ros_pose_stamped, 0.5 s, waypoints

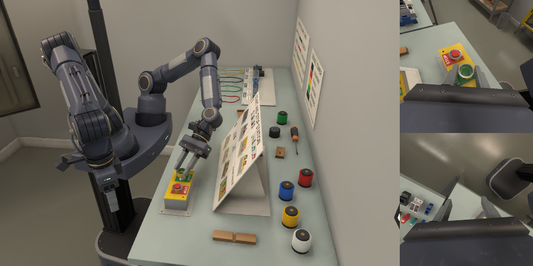R 303 -529 201, 0 0 -100, -73 68 0, 67. L 381 -233 90, -29 -74 -60, -93 37 0, 36. Base. Camera 757 -1015 769, -31 80 -52, 94 33 -4
right_pose: {position: {x: 0.3029, y: -0.5291, z: 0.2007}, orientation: {x: 0.400, y: -0.917, z: -0.001, w: 0.001}}
right_gripper: {position: 0.0670}
left_pose: {position: {x: 0.3812, y: -0.2328, z: 0.0904}, orientation: {x: 0.503, y: -0.740, z: 0.252, w: 0.369}}
left_gripper: {position: 0.0363}
base: {forward: 0.0000, left: 0.0000, turn_left: 0.000}

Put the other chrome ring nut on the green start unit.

left_pose: {position: {x: 0.3811, y: -0.2331, z: 0.0779}, orientation: {x: 0.503, y: -0.740, z: 0.249, w: 0.370}}
left_gripper: {position: 0.0009}
